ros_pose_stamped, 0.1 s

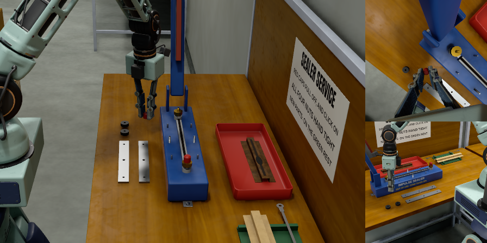R 368 361 79, 3 5 -100, 85 -53 0, 17. Base. Camera 324 -1057 806, 9 88 -47, 100 -9 4
pose: {position: {x: 0.3679, y: 0.3607, z: 0.0787}, orientation: {x: -0.875, y: -0.483, z: -0.024, w: 0.013}}
gripper: {position: 0.0168}
base: {forward: 0.0000, left: 0.0000, turn_left: 0.000}

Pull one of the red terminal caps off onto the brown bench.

pose: {position: {x: 0.3635, y: 0.3795, z: 0.0637}, orientation: {x: -0.912, y: -0.409, z: -0.031, w: 0.012}}
gripper: {position: 0.0005}
